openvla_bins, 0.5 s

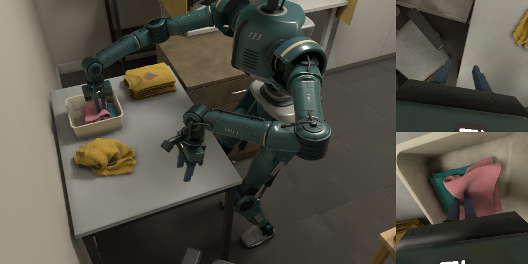R -403 -96 1483, 0 73 68, -92 26 -28, 12. L -44 119 1089, -20 77 61, -37 -64 68, 51. Base. Camera 988, 0 -73 -68

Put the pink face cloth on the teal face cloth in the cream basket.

134 114 119 121 118 139 16 128 128 128 128 128 128 118 128 128 128
